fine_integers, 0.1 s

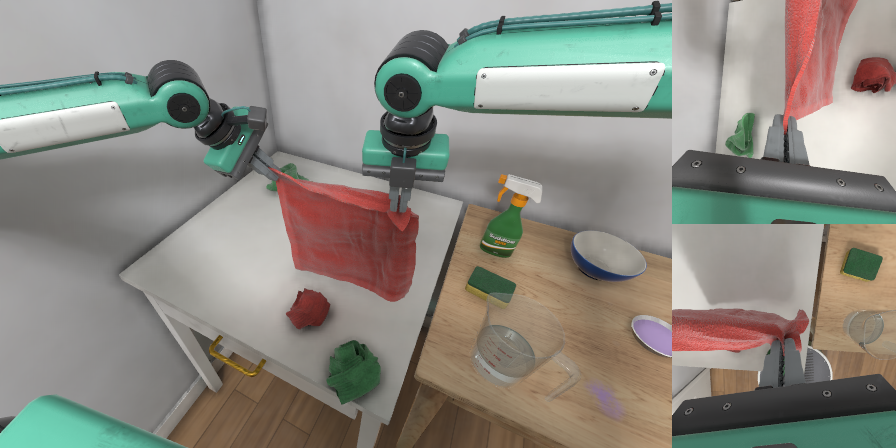R 549 46 1070, 17 -3 -98, 8 -100 4, 3. L 591 292 1056, 46 -34 -82, -84 15 -53, 3. Base. Head 17 42. Camera 135 27 1388, 71 22 -67, 29 -96 0
54940,4587,106976,30915,1351,2635,328,59112,29214,105563,-17493,22557,-8570,274,0,0,0,2951,7319

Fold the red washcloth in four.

54892,4547,106988,30905,1216,2615,372,59117,29233,105566,-17477,22574,-8541,67,0,-3,1,2933,7305
